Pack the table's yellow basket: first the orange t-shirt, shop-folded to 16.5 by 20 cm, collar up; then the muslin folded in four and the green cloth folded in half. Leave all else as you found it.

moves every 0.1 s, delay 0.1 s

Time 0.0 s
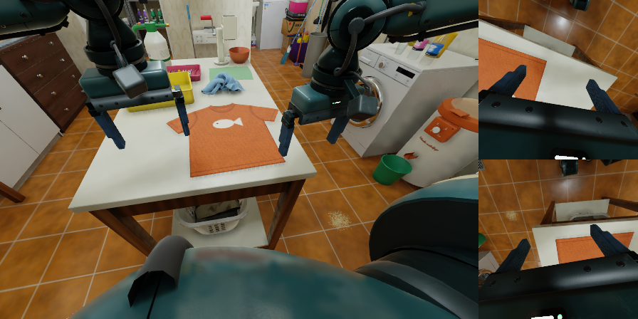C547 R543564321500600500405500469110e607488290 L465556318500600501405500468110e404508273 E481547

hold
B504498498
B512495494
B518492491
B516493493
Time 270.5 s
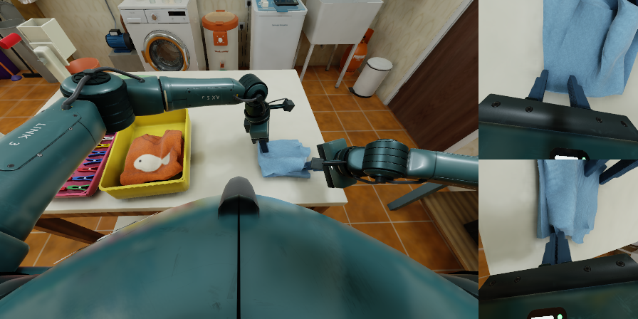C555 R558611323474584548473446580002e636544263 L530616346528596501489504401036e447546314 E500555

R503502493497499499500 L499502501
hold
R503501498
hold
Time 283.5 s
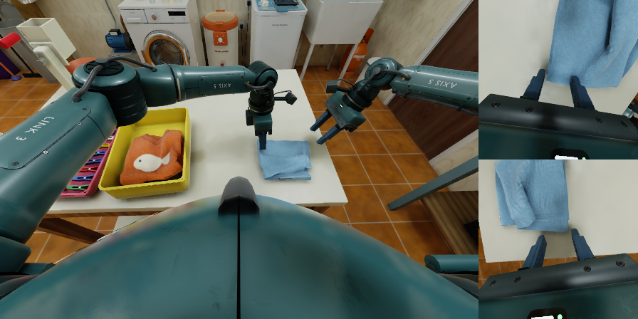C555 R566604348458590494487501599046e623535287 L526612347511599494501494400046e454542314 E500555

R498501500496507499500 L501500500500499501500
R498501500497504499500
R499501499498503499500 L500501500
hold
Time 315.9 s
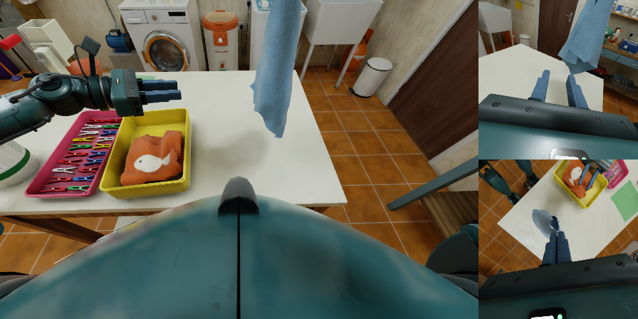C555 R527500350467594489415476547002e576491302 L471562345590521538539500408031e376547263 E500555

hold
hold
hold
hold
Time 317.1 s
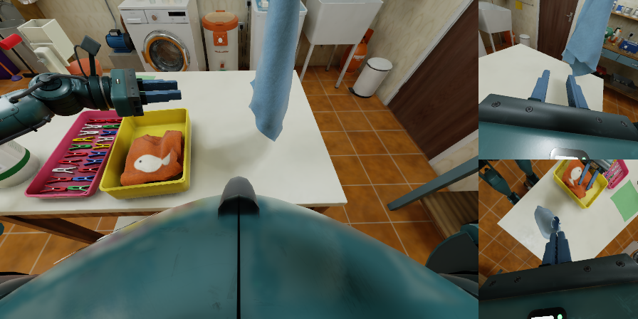C555 R527500350467594489415476547002e576491302 L471562345590521538539500408031e376547263 E500555

hold
hold
hold
R500500499500498500500 L502500499
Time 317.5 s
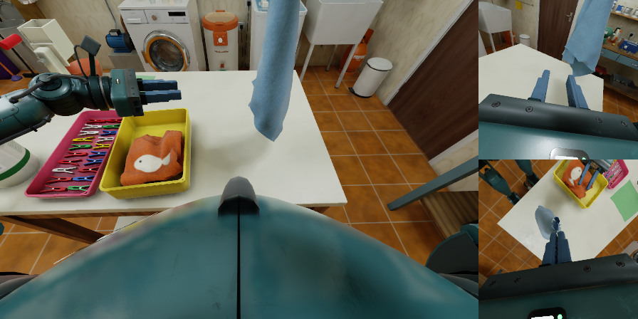C555 R527500350467594489415476547002e576491302 L471562345590521538539500408031e376547263 E500555

R500501498500496500500 L504501498500501500500
R500502496500494500500e501498498 L508502497500503499500
R500502494500492500500e502497496 L510503496500504499500
R500502492501489500500e503495496 L513503494500506499500
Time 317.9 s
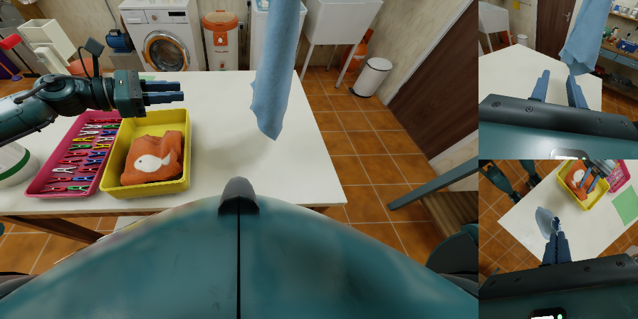C555 R527501349468594487412476542002e576491301 L473562344591520536537500407031e377547264 E500555

R500503490501487500500e503495496 L514503493500506499500
R500504490500486500500e502495496 L515504493500506499500
R500504490500486500500e501495496 L516504492500507499500
R500504490500486500500e501494496 L516504492501507499500
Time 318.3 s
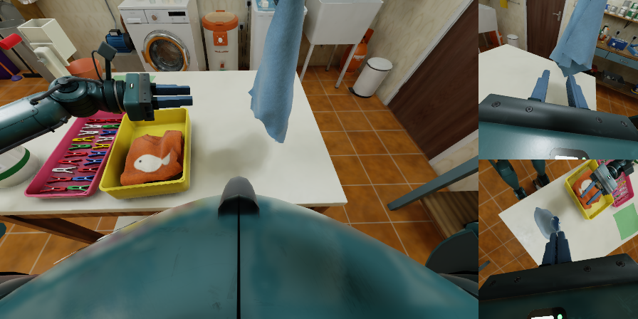C555 R527502345471594482406476525002e577489300 L479564341594519528528500404031e378550267 E500555

R500503490500487500500e500494495 L516504492501507499500
R500503490500486500500e500494495 L515504493500507499500
R500504490500486500500e500494495 L515504493500507499500
R500504490500486500500e500494495 L515504493500506498500
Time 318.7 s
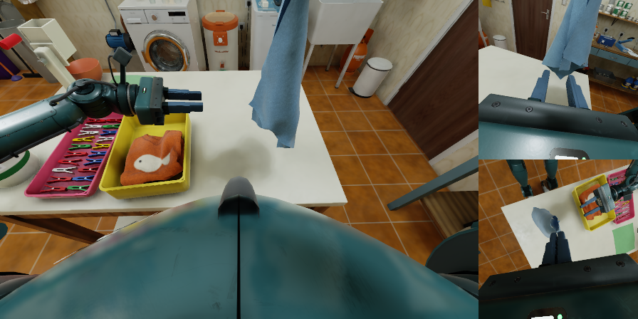C555 R527504341475594476403476506002e577486298 L485565338597517518518500402031e381553271 E500555

R500503490500487500500e499494495 L516504492500506499500
R500503490500486500500e499494495 L516504492500507499500
R500503490500486500500e499494495 L515504493500507499500
R500503491500488500500e499495496 L513504494500506499500
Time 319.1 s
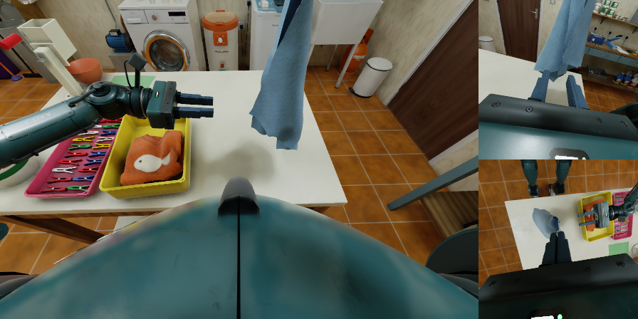C555 R527505337479594472404476489002e577484296 L491566335598516510510500401031e385556275 E500555

R500503493500490500500e499496496 L511503494500504499500
R500502495500493500500e499497497 L508502496500503499500
R500501496500495500500 L506502497
L503501499500501500500
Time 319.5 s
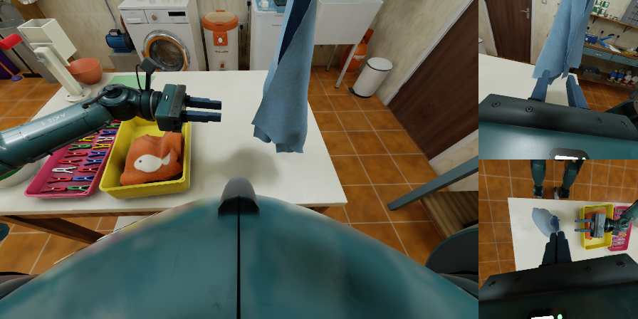C555 R527506334484594469406476475002e577482294 L496568333599514503503500400031e387558278 E500555

hold
hold
hold
hold
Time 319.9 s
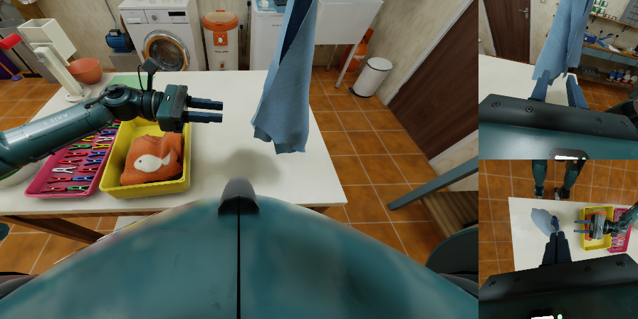C555 R527506334485594469407476473002e577482294 L497568332599514502502500400031e388559279 E500555

hold
hold
hold
hold
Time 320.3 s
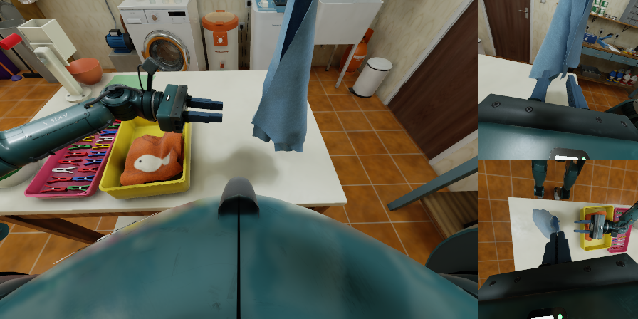C555 R527506334484594469407476474002e577482294 L497568333599514502503500400031e388559279 E500555

hold
hold
hold
hold
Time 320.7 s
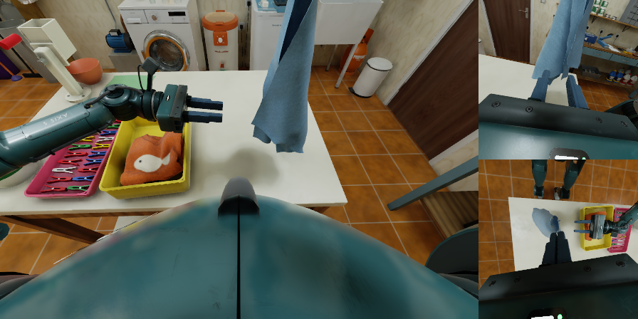C555 R527506334484594469407476474002e577482294 L497568333599514502503500400031e388559279 E500555

hold
hold
hold
hold
hold
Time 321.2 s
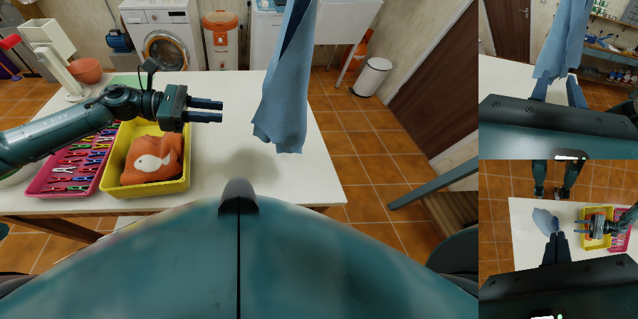C555 R527506334484594469407476474002e577482294 L497568333599514503503500400031e388559279 E500555

hold
hold
hold
L505501496
L510501492
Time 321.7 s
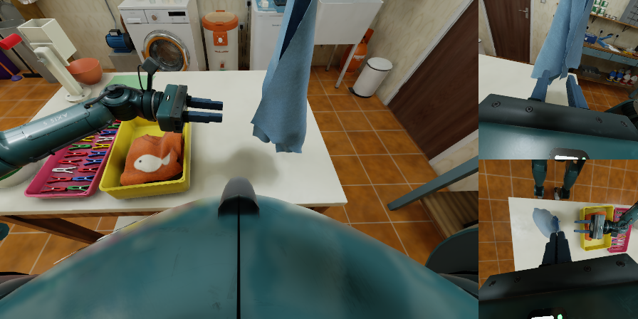C555 R527506334484594469407476474002e577482294 L497568333599514503503500400031e388559279 E500555

L517502488500501499500
L522502486e505501507
L523502487
L521501491500500499500
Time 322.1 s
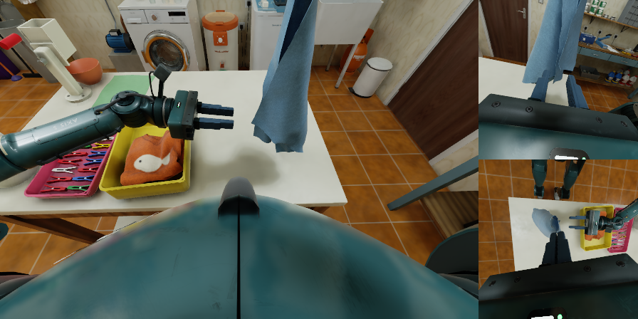C555 R527506334484594469407476474002e577482294 L504569327599513502502500400031e389559280 E500555

L519502495
L518503498500500499500
L517501500
L515501500500500499500
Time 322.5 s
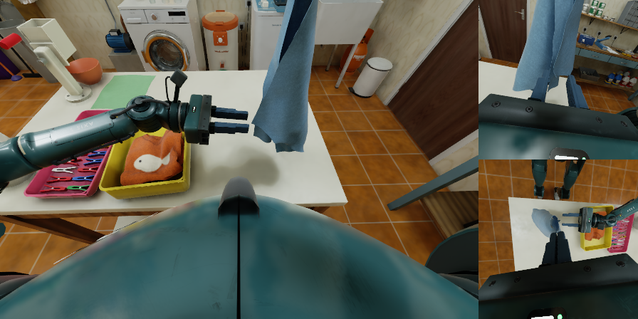C555 R527506334484594469407476474002e577482294 L512569325599511502502500400031e393561284 E500555

L511501500
L507501501
L504501501
hold
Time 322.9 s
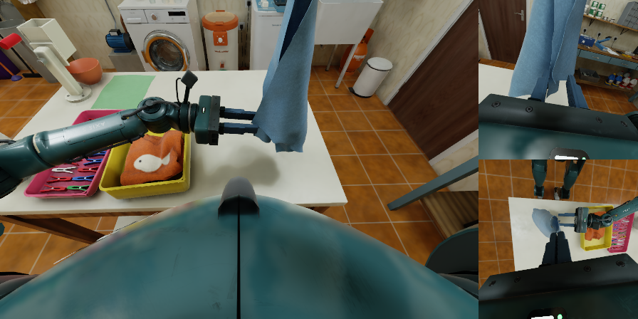C555 R527506334484594469407476474002e577482294 L517569326599511502502500400031e396562287 E500555

hold
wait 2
L502499500500500500469
L503499500
L503500500
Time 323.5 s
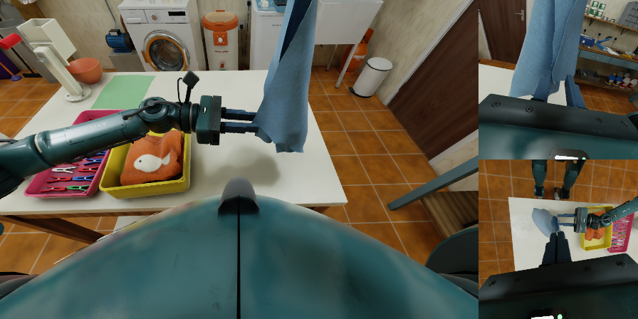C555 R527506334484594469407476474002e577482294 L517569326599511502502500400022e397562287 E500555

hold
hold
hold
hold
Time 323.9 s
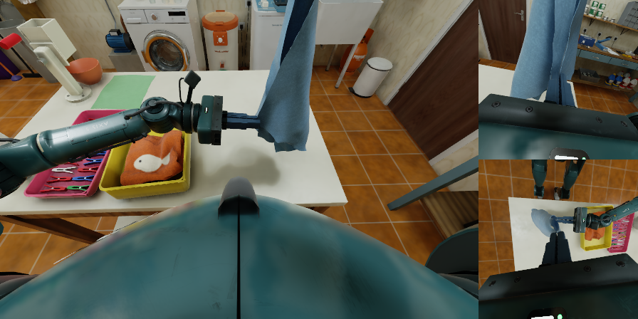C555 R527506334484594469407476474002e577482294 L518570326599511502502500400002e397562288 E500555

hold
hold
hold
hold
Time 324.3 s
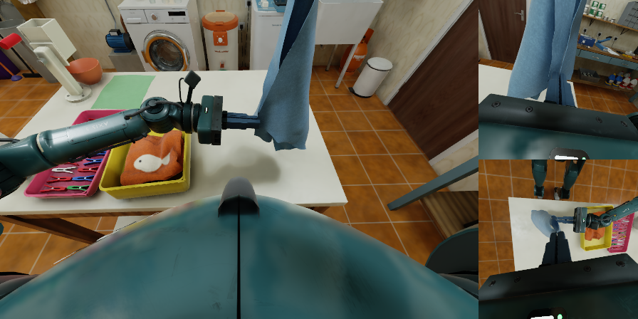C555 R527506334484594469407476474002e577482294 L518570326599511502502500400002e397562288 E500555

hold
hold
hold
hold
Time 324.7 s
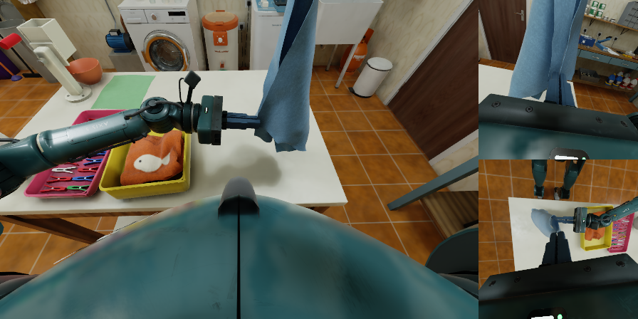C555 R527506334484594469407476474002e577482294 L518570326599511502502500400002e397562288 E500555

hold
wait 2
R501500500500501500500 L499499500
R502500500500502499500 L498499500500500501500
R504500500500505499500 L497498500500500503500
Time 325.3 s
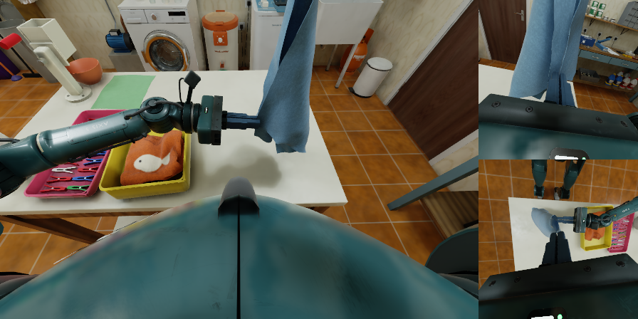C555 R527506334484594469407476474002e577482294 L518569326599511502502500400002e397562288 E500555

R506500500500507499500 L496498500500500504500
R509500500499509499500 L495497501500500505500
R510501500499510499500 L493497501500500506500
R511501500499513498500 L491495501500500508500
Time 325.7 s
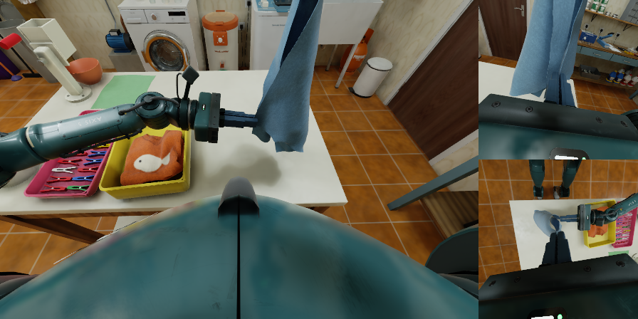C555 R530506334483594470404477483002e580481293 L516569326599516502502500400002e395558289 E500555

R513502501499515498500e513496492 L490494501500500509500
R515502501498517498500e514496491 L489492502500500510500
R516503501498519497500e515497491 L489491503499500510500
R516503501498520497500e515498491 L489489503499500510500
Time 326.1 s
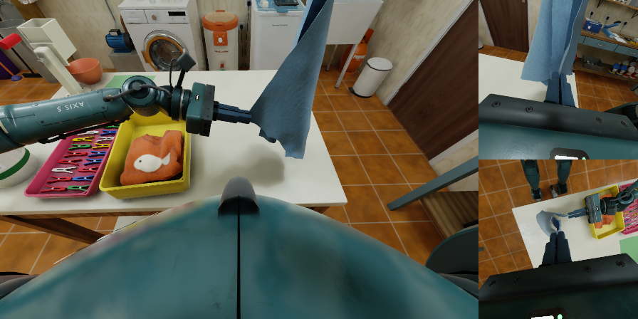C555 R535507334479594472402479504002e585480290 L512566326596528502502501400002e393547289 E500555

R515503502498519497500e514498490 L489489503500500511500
R515504502498519497500e513498491 L489489503500500511500
R514505503498519497500e513499490 L489488503500500512500
R515505503499520497500e513499490 L489487504500500513500
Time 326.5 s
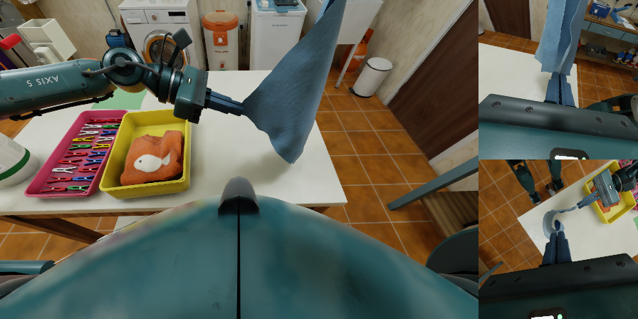C555 R542509335476594476407484532002e591480286 L507562328591542502502500400002e391536290 E500555

R515506503499519497500e512499490 L490485505499500513500
R515507503499519497500e512499490 L490484505499500513500
R514509504498519498500e514503493 L489483505500500514500
R514510503498520498500e516506495 L489482505500500514500
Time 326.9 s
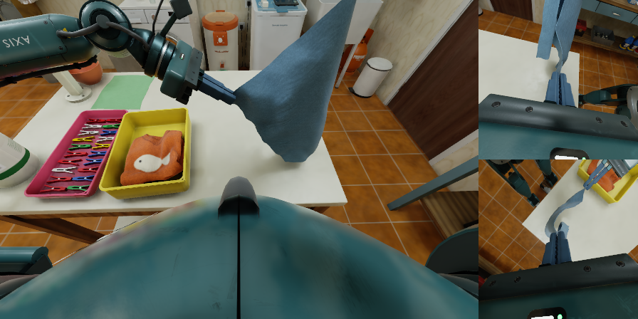C555 R548511336473595482419488557002e596479282 L503556330581559502502500400002e393525291 E500555

R513510503498520497500e515506495 L490482505499500514500
R513510503498519497500e514507496 L492482506499500513500
R511511503499519497500e513507496 L493482506500501513500
R510511503499518498500 L494483506500501513500e516475504
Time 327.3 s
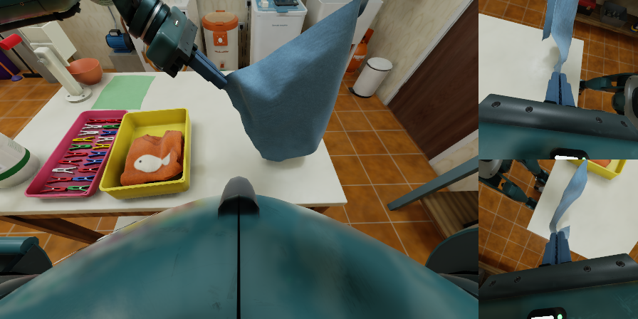C555 R553516337472595487438492578002e602482280 L498549332568574502503500400002e396515292 E500555

R509510503499517498500e510505496 L495484505500500513500
R508510503498516498500e510507498 L496485505500500512500
R507511503498515498500e509506498 L497486506500500512500
R507512503499515498500e509507498 L497486506499500511500
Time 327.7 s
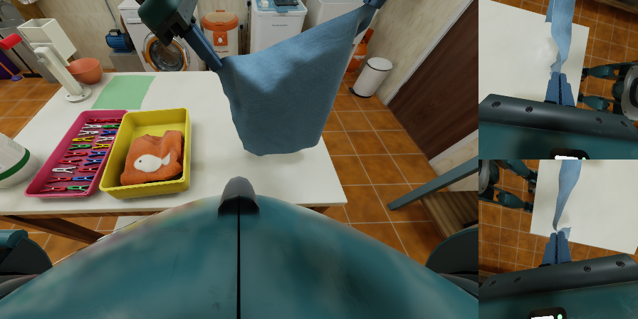C555 R557520339473596492459495591002e607484279 L496542335553585502502501400002e403505294 E500555

R507512503499515498500e509508499 L497486505499500511500
R506512502499514498500e507507499 L497487505500500511500
R504511503499513498500 L498488505500500510500
R503509502499511499500 L498490504500500508500
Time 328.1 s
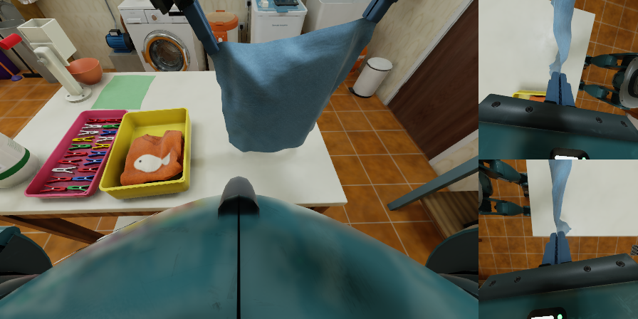C555 R560525340474597496479498598002e610487278 L495536337538592501502500400002e411498296 E500555

R502508502499510499500e504504500 L499491503500500507500
R502507501499508499500e505505501 L499493503500500506500
R502505501499506499500e504505502 L500495503500500505500
R501504501500504499500 L500497502500500503500
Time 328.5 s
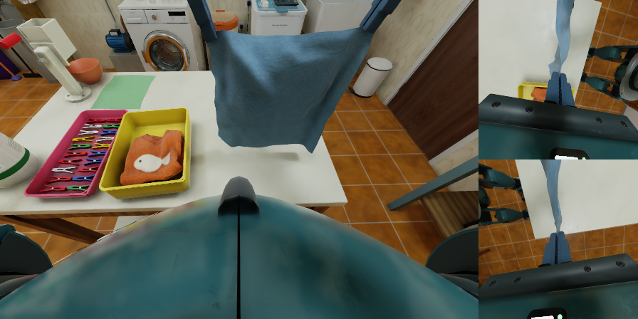C555 R561529341475597499493500600002e612489278 L494532339528596501503500400002e417494296 E500555

R500503501500503500500 L500498501500500502500
hold
hold
L500500500
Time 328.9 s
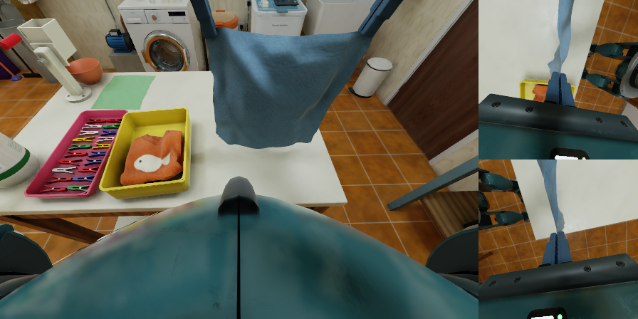C555 R561530341476597500498500600002e613490278 L494531339525597501503500400002e419493297 E500555

hold
hold
hold
hold
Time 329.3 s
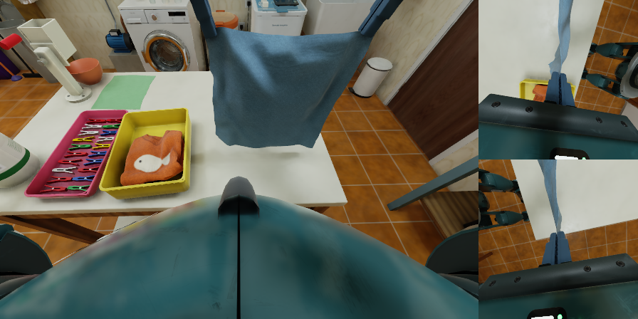C555 R561530341476597500498500600002e613490278 L494531339525597501503500400002e419493297 E500555

hold
hold
hold
hold
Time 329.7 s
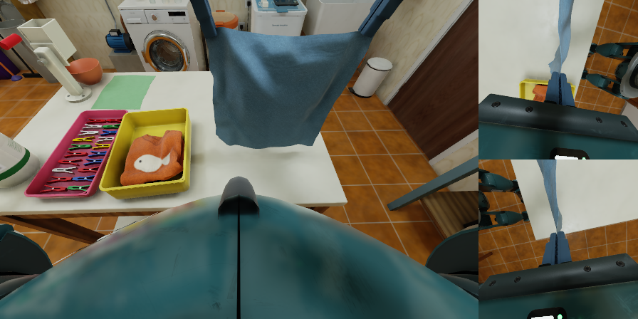C555 R561530341476597500498500600002e613490278 L494531339525597501503500400002e419493297 E500555

hold
hold
hold
hold
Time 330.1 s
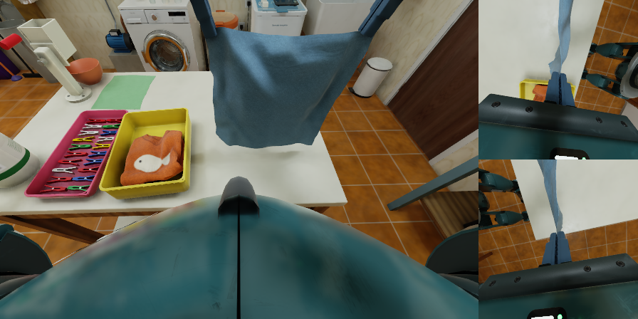C555 R561530341476597500498500600002e613490278 L494531339525597501503500400002e419493297 E500555

hold
hold
hold
R500500501 L500500501
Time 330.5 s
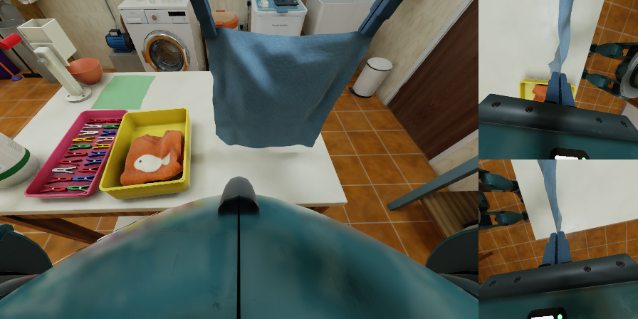C555 R561530341476597500498500600002e613490278 L494531339525597501503500400002e419493297 E500555

R500500502500500499500 L500500502
R500500503 L499500504500501501500
R501500505501500499500 L499501505501501501500
R501501507 L500501506501500501500
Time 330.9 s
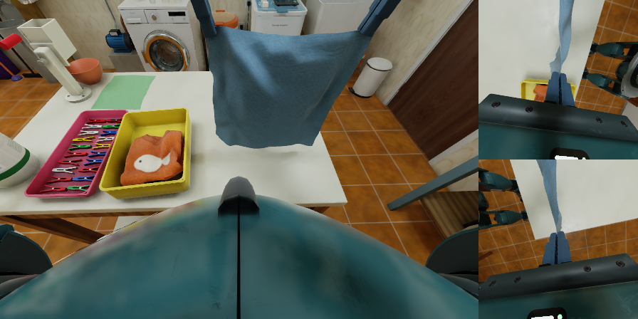C555 R561530342477597500498500600002e612489279 L494531340524597501502501400002e420493297 E500555

R501501508501501499500 L500501508501500501500
R501501509501501499500 L499501510501500502500
R501501510502500498500 L498501511501500502500
R501502511502500498500 L499501511502500502500
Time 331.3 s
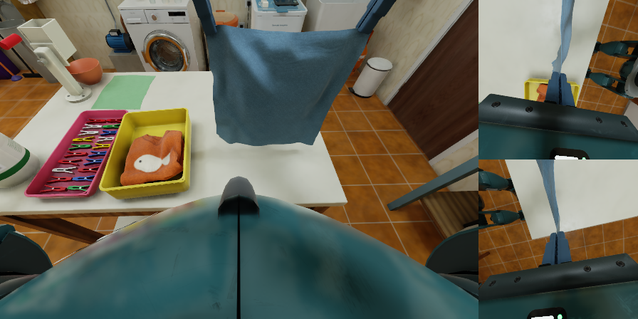C555 R562530345478598502498498600002e611489280 L494532344522598502502502400002e421493298 E500555

R501502512502500498500 L499501512502500502500
R501502513502500498500 L499502513502500502500
R500503513502500498500 L499502513502500502500
R500504512503501498500 L499503512503500502500
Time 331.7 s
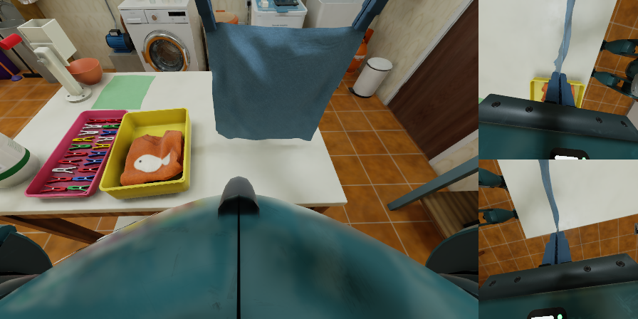C555 R562531350481598504498495600002e608489283 L493533349519598505502505400002e424493299 E500555

R501503512503501498500 L499503512503500502500
R500504511502500498500 L500504511502500502500
R500505511501500498500 L500505511501500502500
R500506510502500499500 L500506510501500502500
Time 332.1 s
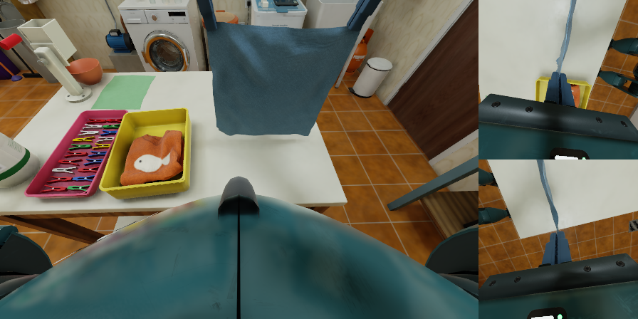C555 R562533355484598507498492600002e606490285 L493534354516598508502508400002e427494301 E500555

R500505508502500499500 L500505509502500502500
R500506505 L500505506
R500506504501501498500 L500506504502500501500
R500507502 L500507502501500501500
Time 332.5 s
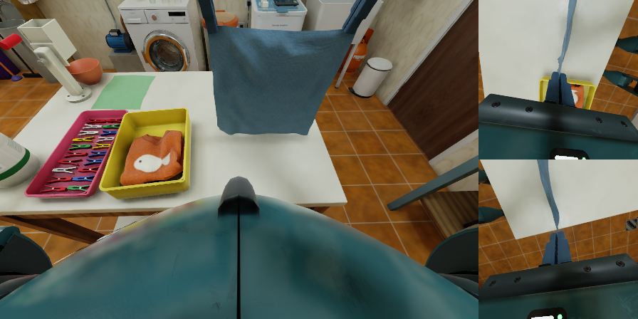C555 R562535358485598509498490600002e604491287 L493536357514599510501510400002e429495302 E500555

R499506499501500498500 L500507499
R500507497 L500507497500500502500
R500507496500500499500 L499507496
R501508495500501499500 L500508495500500502500
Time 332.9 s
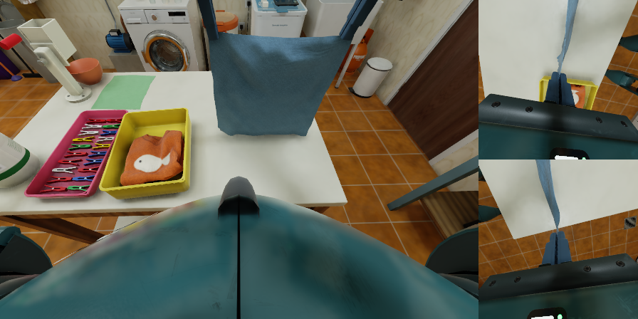C555 R562538358488599510498489599002e605491287 L493539357512599510501510401002e429495302 E500555

R500508494e506505499 L500508495
R500508494500500499500e507506499 L500508494500499501500
R501508493500500499500 L500508492500499501500
R500508490500500499500 L500509490500500501500
